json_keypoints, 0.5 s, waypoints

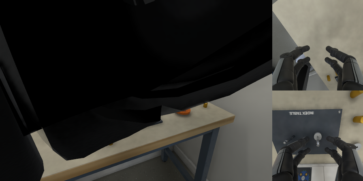R 547 -31 854, 0 0 -100, 23 97 0, 45, tips 18 -29 147, 18 32 146, -18 28 146, -18 -29 147. L 542 322 922, 0 0 -100, 74 -67 0, 43, tips 18 30 146, 18 -30 146, -18 -30 146, -18 30 146. Base. Camera 64 216 1183, 78 -51 -37, -56 -83 -3
{"right": {"points": [546.5, -31.4, 974.2, 539.6, -62.8, 854.1, 554.3, 0.3, 854.3], "thumb": [18.4, -28.9, 146.6], "index": [18.4, 31.9, 146.4], "middle": [-18.4, 28.1, 146.1], "ring": [-18.4, -29.0, 146.5]}, "left": {"points": [542.3, 322.5, 1041.9, 565.1, 300.8, 921.8, 518.3, 343.2, 921.9], "thumb": [18.4, 29.6, 146.3], "index": [18.4, -29.5, 146.4], "middle": [-18.4, -29.5, 146.4], "ring": [-18.4, 29.6, 146.4]}, "base": [0.0, 0.0, 0.000]}

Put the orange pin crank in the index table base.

{"right": {"points": [521.0, -90.8, 1039.8, 502.7, -115.4, 919.8, 539.1, -65.8, 919.8], "thumb": [18.4, -28.7, 146.6], "index": [18.4, 28.7, 146.4], "middle": [-18.4, 28.4, 146.2], "ring": [-18.4, -28.9, 146.7]}, "left": {"points": [542.1, 322.6, 1041.9, 565.2, 300.7, 921.9, 517.9, 343.6, 921.9], "index": [18.4, -29.8, 147.0], "middle": [-18.4, -29.8, 147.0], "ring": [-18.4, 29.9, 147.0]}}
